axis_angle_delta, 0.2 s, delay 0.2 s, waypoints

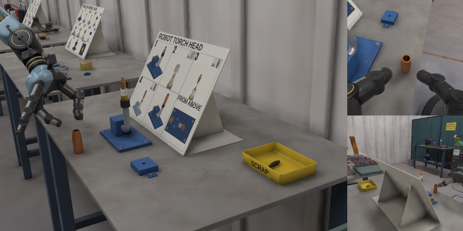R 482 -105 92, 13 -76 -64, -98 -18 0, 41, tips 0 -34 176, 30 123 159, 0 30 178, -30 124 157. Camera 195 -1247 486, 45 82 -34, 87 -50 -5

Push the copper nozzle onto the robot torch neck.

position: 0.2 -3.6 -4.0; rotation: 0.98 -0.20 -0.05 0.6; gripper: 3.9; thumb: 0.0 0.2 0.1; index: 0.0 0.1 -0.2; middle: 0.0 0.0 0.1; ring: 0.0 0.0 0.1
